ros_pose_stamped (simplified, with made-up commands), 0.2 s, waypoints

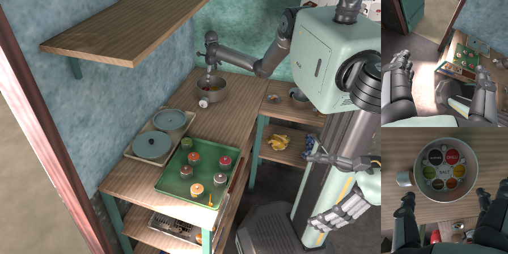R 297 -696 159, -5 -10 -99, -53 -84 11, 126, tips 0 -73 146, 23 102 130, 0 73 147, -23 99 132. L 331 447 526, 66 -40 -64, -30 -92 27, 126, tips 0 76 145, 23 -74 147, 0 -74 147, -23 -74 147. Base. Camera 637 773 1026, -10 -75 -65, -99 16 -4
right_pose: {position: {x: 0.2970, y: -0.6956, z: 0.1593}, orientation: {x: 0.959, y: -0.278, z: -0.010, w: 0.054}}
right_gripper: {position: 0.1261}
right_thumb: {thumb_x: 0.0000, thumb_y: -0.0729, thumb_z: 0.1463}
right_index: {index_x: 0.0230, index_y: 0.1018, index_z: 0.1297}
right_middle: {middle_x: 0.0000, middle_y: 0.0732, middle_z: 0.1468}
right_ring: {ring_x: -0.0230, ring_y: 0.0994, ring_z: 0.1321}
left_pose: {position: {x: 0.3312, y: 0.4473, z: 0.5261}, orientation: {x: 0.900, y: -0.086, z: 0.384, w: 0.186}}
left_gripper: {position: 0.1261}
left_thumb: {thumb_x: 0.0000, thumb_y: 0.0758, thumb_z: 0.1449}
left_index: {index_x: 0.0230, index_y: -0.0741, index_z: 0.1465}
left_middle: {middle_x: 0.0000, middle_y: -0.0741, middle_z: 0.1465}
left_ring: {ring_x: -0.0230, ring_y: -0.0741, ring_z: 0.1465}
base: {forward: 0.0000, left: 0.0000, turn_left: 0.000}

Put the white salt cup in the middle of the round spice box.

right_pose: {position: {x: 0.3004, y: -0.6897, z: 0.1583}, orientation: {x: 0.967, y: -0.248, z: -0.016, w: 0.055}}
right_gripper: {position: 0.1248}
right_thumb: {thumb_x: 0.0000, thumb_y: -0.0704, thumb_z: 0.1449}
right_index: {index_x: 0.0230, index_y: 0.1028, index_z: 0.1288}
right_middle: {middle_x: 0.0000, middle_y: 0.0687, middle_z: 0.1463}
right_ring: {ring_x: -0.0230, ring_y: 0.1028, ring_z: 0.1291}
left_pose: {position: {x: 0.3312, y: 0.4474, z: 0.5261}, orientation: {x: 0.900, y: -0.086, z: 0.384, w: 0.187}}
base: {forward: 0.0000, left: 0.0002, turn_left: 0.000}
